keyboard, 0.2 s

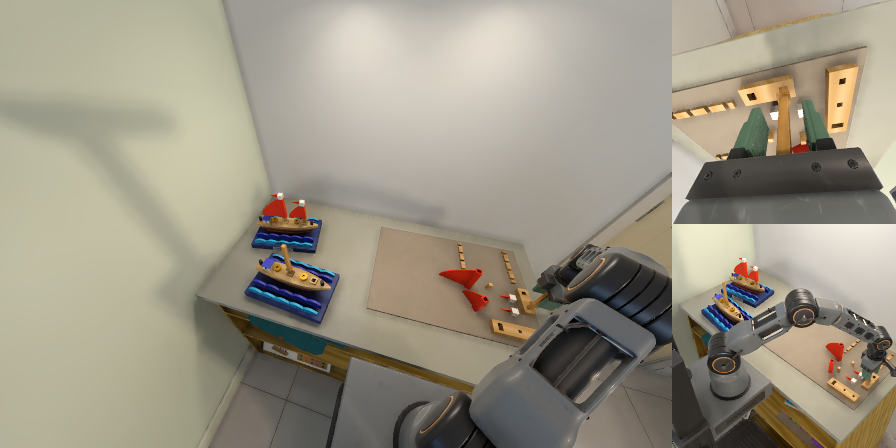R 642 653 322, 0 100 0, -30 0 -95, 44. Base. Camera 1556, 0 71 70, 100 0 0

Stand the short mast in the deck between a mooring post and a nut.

> x40
